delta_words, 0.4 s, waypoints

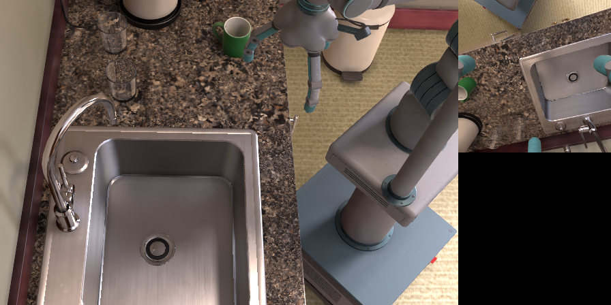R 207 983 776, -1 100 0, -70 -1 -71, 171, tips 0 -95 179, 83 48 180, -83 48 180. Camera 2274, 6 86 50, 100 -7 0

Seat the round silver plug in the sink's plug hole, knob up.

R left 63 down 29 away 8 tipnear 2 ccw 9 tipleft 6 close 28t500510499i485491499m515491499
